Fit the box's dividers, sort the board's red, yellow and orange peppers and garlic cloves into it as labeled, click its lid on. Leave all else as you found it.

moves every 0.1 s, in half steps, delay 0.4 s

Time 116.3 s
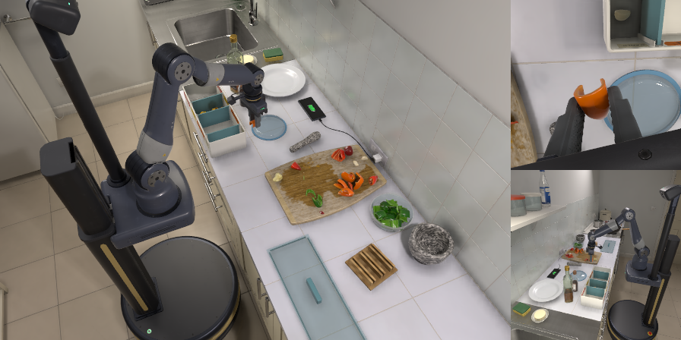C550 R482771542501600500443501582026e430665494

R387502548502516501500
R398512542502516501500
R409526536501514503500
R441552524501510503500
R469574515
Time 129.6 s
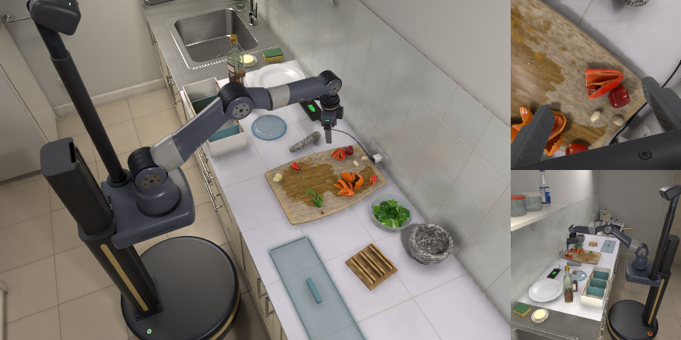C550 R558772525513599496532500595089e472702496

R519566497
R512552497
R506542496
R503532497
R503526499
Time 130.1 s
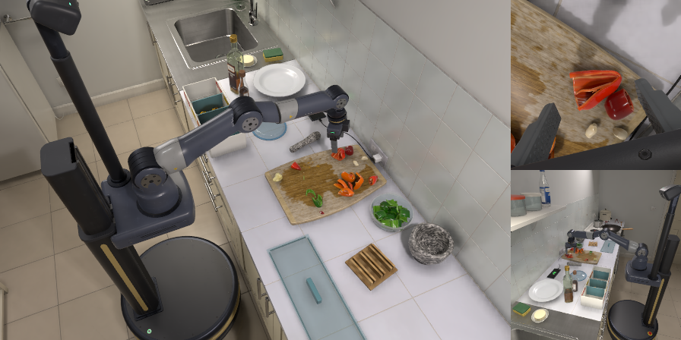C550 R566788524514599497540497592077e478716496

R501520498
R499514497
hold
hold
hold
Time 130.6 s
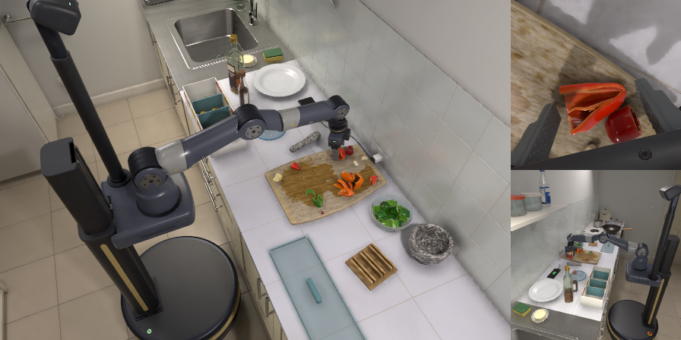C550 R568799523514599497539497592077e481725496

R499500497503500499496
hold
R500500500500500500496
hold
R500498500501500498496
hold
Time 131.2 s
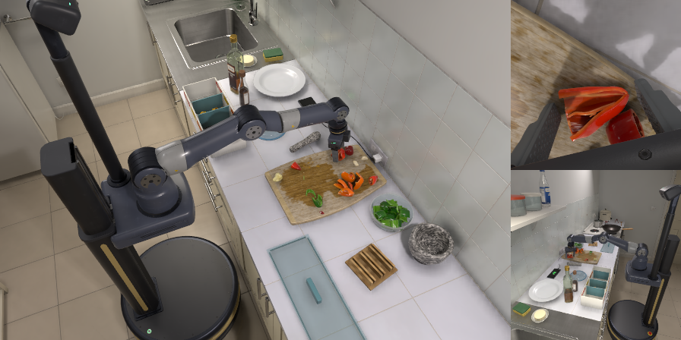C550 R568800523514599498540497592073e481726496

R498498499500500500496
hold
R498500499500500500496
hold
R498504499502500501496
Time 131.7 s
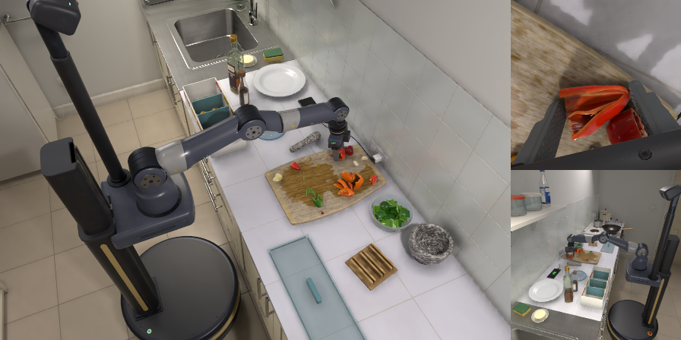C550 R568800523514599498540496592066e481726496

hold
R498502499500500500496
R496486500500500500506
R494468499500500500506
R491448500500500500506
